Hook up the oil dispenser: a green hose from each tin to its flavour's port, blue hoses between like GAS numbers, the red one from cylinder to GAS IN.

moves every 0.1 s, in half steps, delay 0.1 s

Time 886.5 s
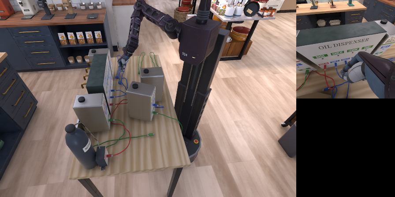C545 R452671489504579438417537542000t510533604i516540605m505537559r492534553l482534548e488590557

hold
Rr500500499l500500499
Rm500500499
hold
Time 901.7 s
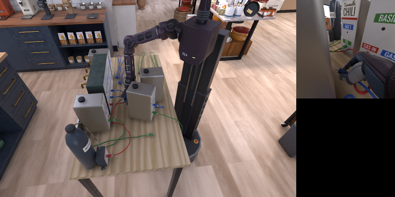C545 R461726458533579449417498444004t514528604i513551606m505538553r492536547l482535543e470633520

R485454515504502489500
R483444519504504487500t502517494i503483494
R484430525505508483500t502520492i504480492
R485420529504512481500t502523491i504477490
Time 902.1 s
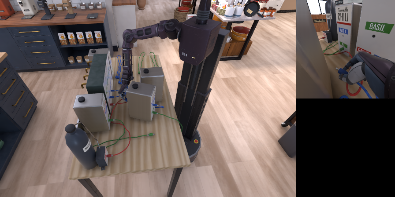C545 R457716462539578451416507446004t514528604i513551606m505538553r492536547l482535543e469625526

R488416531504516481500t503525489i505474488
R492412532504520481500t504528487i504472486
R496410531503524481500t505530485i505469483
R500410531501528482500i506470484
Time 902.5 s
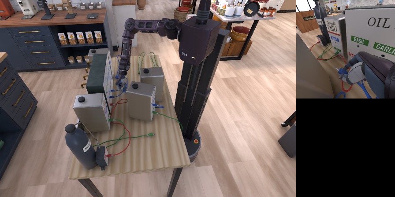C545 R454699469543574448412521457003t513529604i513551606m505538552r492536547l482535543e472612539

R497412529501528484500
R489416529503528485500
R479424528504530491500
R468428526505530495500
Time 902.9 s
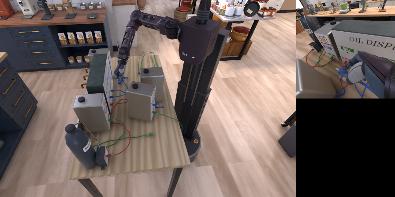C545 R451681476539570441408531476003t514529604i513551606m505538552r492536547l482535543e482604553

R456434527508530498500
R448440526510530500500
R440446526511528504500
R435452523513526506500
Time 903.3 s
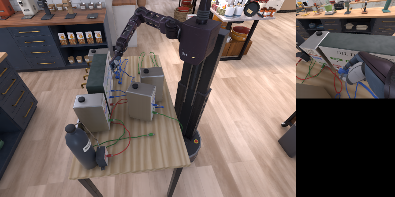C545 R441668482526574438405532498003t514529604i513551606m505538552r492536547l482535543e488601559

R439460520513524506500
R444464517511522506500
R454470513509518506500
R463478509509514504500t504527487i505472486
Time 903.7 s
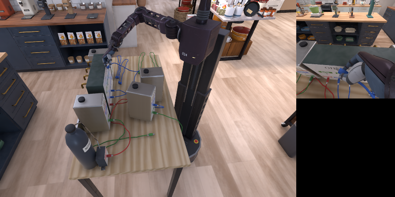C545 R428660487513579441405528516003t514529604i513551606m505538552r492536547l482535543e488600559

R474484505507510503500t503519493i503480492
R484488503504506501500t502514495i502485494
R492494502i500484494
Rt504514495i497483493
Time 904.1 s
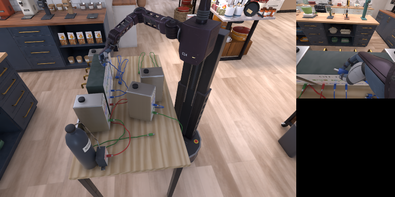C545 R423657489509582443406526523003t512529604i516551606m505538552r492536547l482535543e486600557

Ri501484494
hold
hold
hold
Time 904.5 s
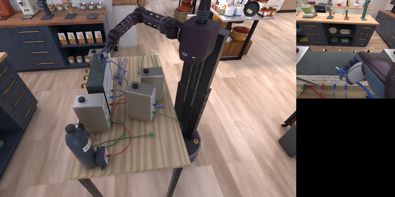C545 R423657489509582443406526523004t515528604i513551606m505538552r492536547l482535543e486600557

hold
hold
hold
hold
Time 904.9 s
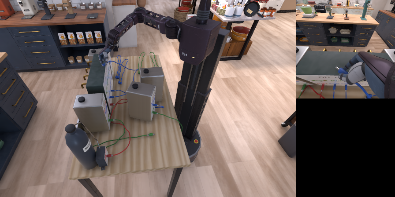C545 R423657489509582443406526523004t515528604i513551606m505538552r492536547l482535543e486600557

hold
hold
hold
hold
